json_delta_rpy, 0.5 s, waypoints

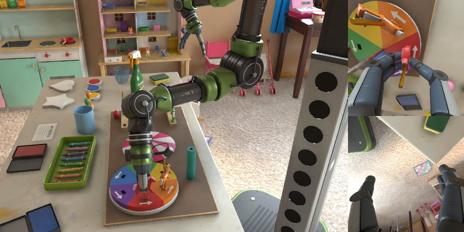R 650 -239 176, 2 0 -100, 100 0 2, 126, tips 0 -75 146, 12 74 147, -12 74 147. L 173 610 93, 9 -9 -99, -72 68 -12, 6, tips 0 13 144, 12 -11 146, -12 -10 146. Base. Camera -336 1076 707, 56 -66 -50, -76 -65 0

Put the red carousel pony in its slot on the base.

{"right": {"position": {"x": -0.1, "y": -0.2, "z": 0.0}}, "left": {"position": {"x": -0.2, "y": 0.1, "z": -1.5}, "grip": 0.00, "thumb": {"thumb_x": 0.0, "thumb_y": 1.0, "thumb_z": 0.0}, "index": {"index_x": 0.0, "index_y": 1.0, "index_z": 0.0}, "middle": {"middle_x": 0.0, "middle_y": 1.0, "middle_z": 0.0}}, "base": {"forward": -0.1, "left": 0.0, "turn_left": 0.0}}
